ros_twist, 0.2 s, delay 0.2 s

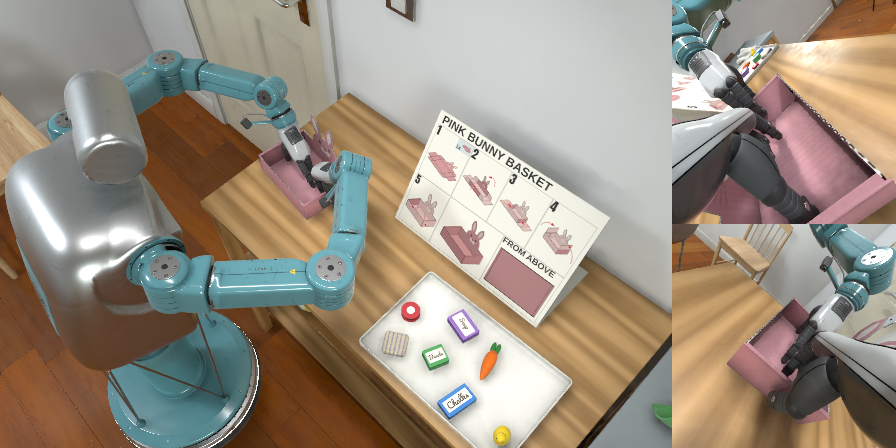R 551 -112 36, 0 0 -100, 0 100 0, 8, tips 16 31 123, 15 66 125, 6 43 71. L 551 16 12, 0 -1 -100, 0 100 -1, 71, tips 15 12 122, 15 -103 124, 7 -44 75. Base. Camera 109 -930 1268, 27 49 -83, 80 -59 -8

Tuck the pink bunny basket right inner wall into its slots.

right_twist: {linear: {x: 0.000, y: 0.000, z: 0.000}, angular: {x: 0.00, y: 0.00, z: 0.00}}
right_gripper: {position: 0.001}
right_thumb: {thumb_x: 0.001, thumb_y: 0.016, thumb_z: -0.003}
right_index: {index_x: 0.002, index_y: -0.012, index_z: -0.003}
right_middle: {middle_x: 0.000, middle_y: 0.000, middle_z: 0.000}
left_twist: {linear: {x: 0.000, y: 0.000, z: 0.000}, angular: {x: 0.00, y: 0.00, z: 0.00}}
left_gripper: {position: 0.059}
left_thumb: {thumb_x: 0.000, thumb_y: 0.000, thumb_z: 0.000}
left_index: {index_x: 0.000, index_y: 0.000, index_z: 0.000}
left_middle: {middle_x: 0.000, middle_y: 0.000, middle_z: 0.000}
cmd_vel: {linear: {x: 0.000, y: 0.000}, angular: {z: 0.00}}
